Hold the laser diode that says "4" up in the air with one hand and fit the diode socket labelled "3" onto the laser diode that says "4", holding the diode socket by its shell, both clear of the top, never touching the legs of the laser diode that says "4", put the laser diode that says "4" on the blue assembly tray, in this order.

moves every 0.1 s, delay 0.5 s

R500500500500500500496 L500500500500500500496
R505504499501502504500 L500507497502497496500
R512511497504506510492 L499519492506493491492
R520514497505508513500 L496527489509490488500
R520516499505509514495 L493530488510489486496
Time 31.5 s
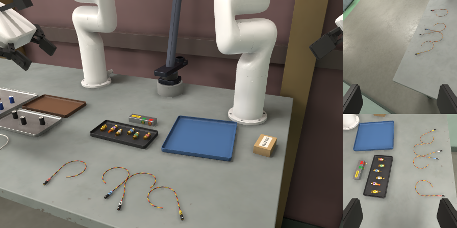C527 R422550432574566484473507404089e412476537 L569532380419552473494539592089e565473485

R521515501505510515500 L489527487509488486500
R523515502505510515495 L485526486509487486495
R524513503504510514500 L482525485509487487500
R523514505504511513495 L479523485508486488495
R525514506504512513500 L476522486508485488500
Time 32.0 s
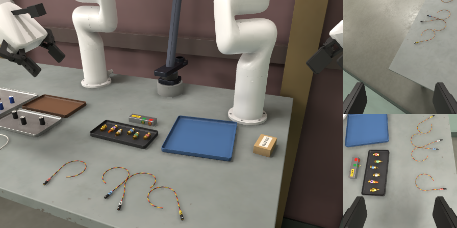C527 R428554431563576482463508407080e415475540 L568540377430565470489531594080e564474487

R524514506503513513495 L474520486508484489495
R526513507503513512500 L472519486507484490500
R525514508502514511495 L471518487506483491495
R524514508501514510500 L470516487505482493500
R525514509501515509495 L469515488504481494495
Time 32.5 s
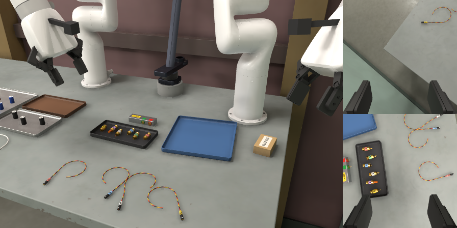C527 R440562432539590481445506417068e420474545 L559554369454583469472520594069e560474487

R524514509500515508500 L469514488502481495500
R524514510499516508495 L466513489500480497495
R524514510498517506500 L467514490499480499500
R524513510497517505495 L467513490498481501495
R523514511496517504500 L468513492496481502500
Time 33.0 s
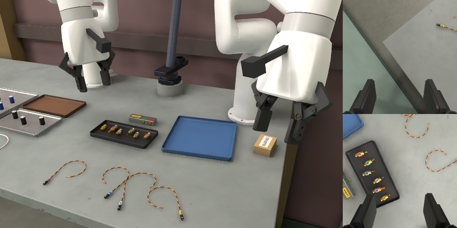C527 R453569436515597479425497434059e423474546 L544563363478593470447515583060e558473482

R523513511494516502495 L468513493495481503495
R521514511494516501500 L468513495494482504500
R519514511493516501500 L471514496493482504500
R519513512492515500496 L471514498492483505496
R518513512491515499500 L472516500491483506500
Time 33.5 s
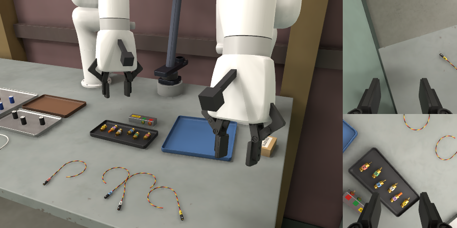C527 R465577441496597475410486460048e425475542 L527570357492593464421516559048e557473472

R516515512491515499495 L475518502491483506495
R515516513491515498500 L478520504491483506500
R512515514490514498495 L484522509490484505495
R507515514490514498500 L489521512490484505500
R503515514489514498500 L495521514490484505500
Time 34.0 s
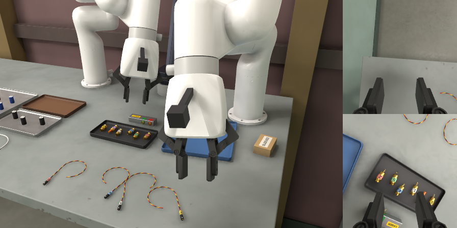C527 R477584447486593465402481489040e428476539 L510578356499588452405515528040e559475460

R497515512489514497500 L500521515490485506500
R493513511489513497500 L503519515492489504500
R488511508489513497500 L506517515496494502500
R486509507489513497500 L507516514
R484506504488513497500 L508514513
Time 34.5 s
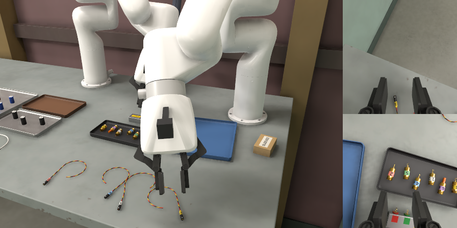C527 R483592454478586454403485519031e432477535 L501589360507578438400506496032e557478450

R489504503491510498500 L506510510
R495502503
R499499500
hold
hold
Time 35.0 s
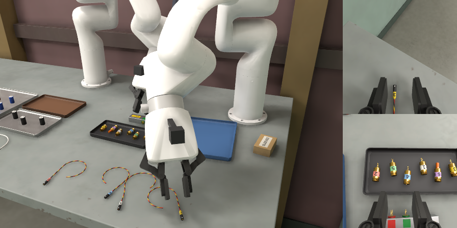C527 R478598458469576443410496544031e435478535 L503599367511573433401500483032e555479447

R496503492499501501488 L501506496498500499484
R492507485498501501500 L502511493496500499500
R490511484498501501500 L503514495495500499500
R493512487498500501500 L501511495494501499500
R495512490497501501500 L501512498495501499500
R496512493497501501500 L501510498495500499500
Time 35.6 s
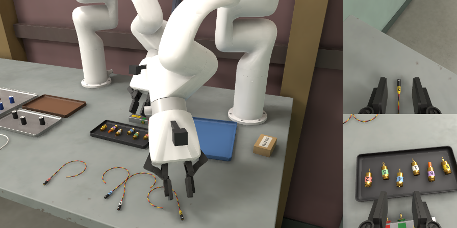C527 R475599459466573441413500550031e435478535 L505600369512573433401500483032e555479447

R498511497 L499509500
R498508498 L500507500
R500505499
hold
hold
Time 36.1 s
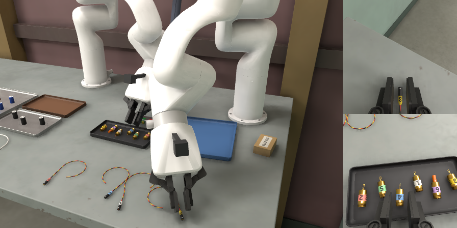C527 R471604452464570439414500551020e437482528 L506607366512567427401500483016e553483440

R500499500500500500480 L500501501500500500492
L500501501500500500492
L500501501500500500492
L500501500500500500487
hold
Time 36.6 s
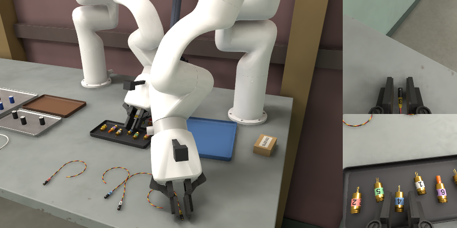C527 R471608451463569438414500551020e439484524 L506609366513565425401500483016e552485437

hold
hold
hold
hold
hold
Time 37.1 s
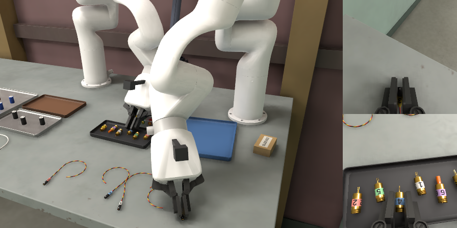C527 R471608451463569438414500552011e439484525 L506609367513564425401500483006e552485437

R500490500502499499500 L501486501500503498500
R500479499505497497500 L501471503499506496500
R500474498509495493500 L499462506498510495500
R498476500512494490500 L501466511499513492500
R498474498513492489500 L500465513498516491500
R499473497514492488500 L500466516498516491500
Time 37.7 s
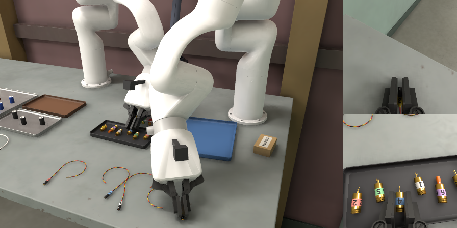C527 R471608451463570438414500551011e439484525 L506609367513565425401501484005e552485437

R498473497514492488500 L500468520498516492500
R498472496513491488500 L499468522497516492500
R498471495512491488500 L498470523497516492500
R497473496512492489500 L497473524498516492500
R497471496512491488500 L498473526498517492500
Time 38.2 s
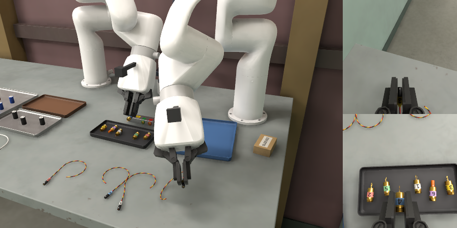C527 R470594451480584449409504542011e430477536 L506590372503561421401513506005e555476458

R497472497512491488500 L498474527498517493500
R499472497512490488500 L496475528498517494500
R499471497512490488500 L495476529498517494500
R499471496512490488500 L495478529498518495500
R498472496512490488500 L495478529498518495500
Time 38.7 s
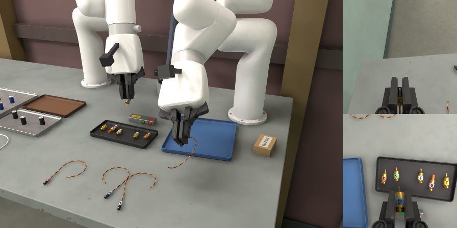C527 R469580449506595469406516530011e425474549 L506574384488557419410529534005e557474487

R498472495511489488500 L495480530498518496500
R497471495511489487500 L493480529498518496500
R498474496511489487500 L493482529499518497500
R497475495510489487500 L492482528499518498500
R498475495509488487500 L492484528500519499500
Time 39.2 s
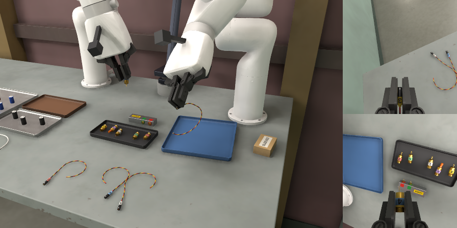C527 R469564447531595492407532518011e423473550 L504562400468555423429540558005e565481511

R497475494509488487500 L491484527500519500500
R498477494508488487500 L491484525500519501500e541505480
R499479494507488486500 L490486524501518502500
R500480494506488486500 L488483524501519505500
R500507502498504505500 L501499499500500500500
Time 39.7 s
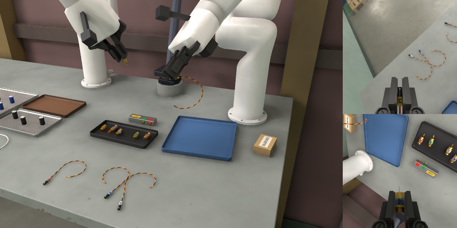C527 R468550445551584515414551506011e422475540 L501552416448555435454546576005e582489518

hold
L501499499
R495503499
R500501501
L500500500
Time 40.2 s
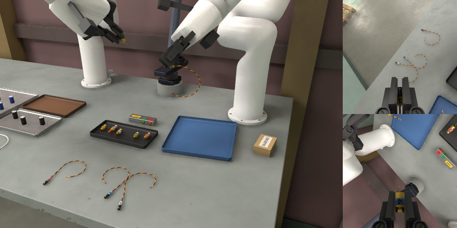C527 R467538442564569534428569496011e420481525 L499548423437556446469545584005e594491513

hold
hold
hold
hold
hold
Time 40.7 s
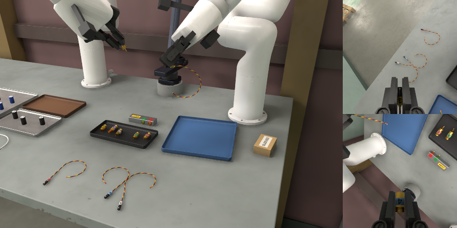C527 R467542443560576527422562500011e421478531 L499548423437556447470545584005e594491513

hold
hold
hold
R496507493499501494500 L498502487503503498500
R493513486498501488500 L495506475507507495500
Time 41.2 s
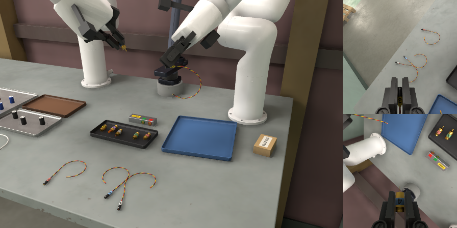C527 R467542443559576527421562500011e421478531 L499549423437556446469545584005e594491513

R489519483498500484500 L487514479510511494500
R491517482496498481500 L478519491509513495500
R490518482496497481500 L472521503507515496500
R490519483495495482500 L471517510506516498500
R492518484495493482500 L471513514505517501500e500499447
R492518486495492482500 L472509514503518504500
